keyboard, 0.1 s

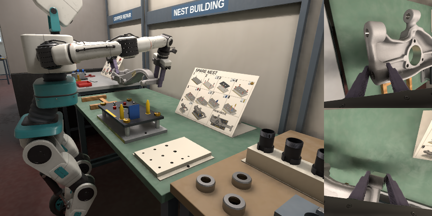R -27 226 1227, -18 94 28, 52 34 -79, 45. L -376 233 1685, 28 87 -41, 50 -50 -71, 49. Base. Camera 384, 0 30 95, 100 0 0

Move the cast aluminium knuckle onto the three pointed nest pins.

R> d3 r3 s18 x9 L> d2 r3 s18 x9
